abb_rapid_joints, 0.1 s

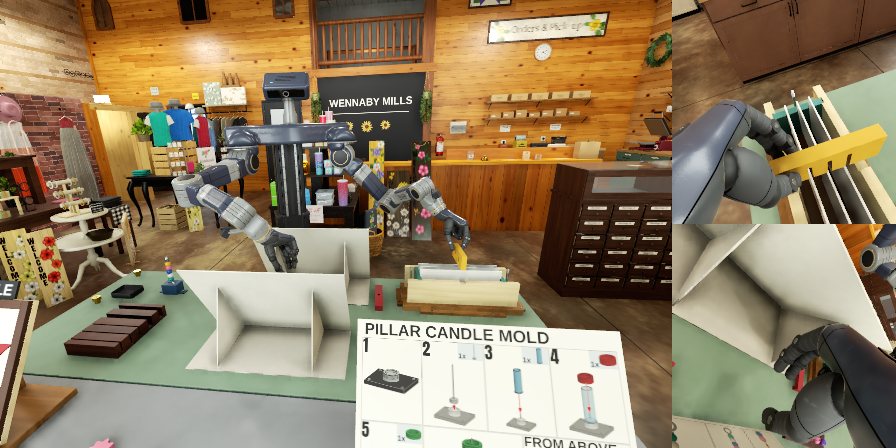R joints 34 79 -90 58 122 -86 -125, 532 -129 1034, 23 26 -94, -76 65 0, 38, tips 15 20 125, 24 73 126, 6 73 125, -10 40 66, -21 39 59. L joints 63 48 -59 85 15 -76 76, 578 453 1032, 36 -17 -92, -39 -92 2, 12, tips 15 -33 125, 24 -59 126, 7 -60 125, -10 -43 56, -22 -42 51. Torso joints 698. Base. Camera 1410 -235 1446, -91 28 -30, 30 95 -3
T_ROB_R: MoveAbsJ [33.7,79.2,-89.8,58.1,122.0,-85.8,-125.4], vmax, fine, tool0;
T_ROB_R: g_MoveTo 38.4;
T_ROB_R: Set_thumb [14.9,19.9,124.7];
T_ROB_R: Set_index [23.6,73.2,125.6];
T_ROB_R: Set_middle [6.2,73.4,125.5];
T_ROB_R: Set_ring [-9.7,39.9,66.1];
T_ROB_R: Set_little [-21.4,39.5,59.0];
T_ROB_L: MoveAbsJ [62.7,47.6,-58.8,85.0,15.3,-75.6,75.8], vmax, fine, tool0;
T_ROB_L: g_MoveTo 11.5;
T_ROB_L: Set_thumb [14.9,-32.7,124.8];
T_ROB_L: Set_index [24.1,-58.6,125.8];
T_ROB_L: Set_middle [6.7,-59.8,125.3];
T_ROB_L: Set_ring [-9.9,-43.1,56.0];
T_ROB_L: Set_little [-21.8,-41.9,51.0];
Set_torso [697.7];
Set_base [0.0,0.0,0.0];

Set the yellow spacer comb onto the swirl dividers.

T_ROB_R: g_MoveTo 38.1;
T_ROB_R: Set_thumb [15.0,19.9,124.7];
T_ROB_R: Set_index [23.5,72.8,125.6];
T_ROB_R: Set_ring [-9.8,39.9,65.9];
T_ROB_R: Set_little [-21.1,39.5,58.8];
T_ROB_L: MoveAbsJ [62.3,47.4,-59.0,84.6,14.2,-75.6,76.5], vmax, fine, tool0;
T_ROB_L: g_MoveTo 0.0;
T_ROB_L: Set_thumb [16.7,-44.7,121.3];
T_ROB_L: Set_index [22.8,-51.4,123.4];
T_ROB_L: Set_middle [6.4,-55.7,123.8];
T_ROB_L: Set_ring [-10.1,-42.5,55.7];
T_ROB_L: Set_little [-21.2,-41.1,51.8];
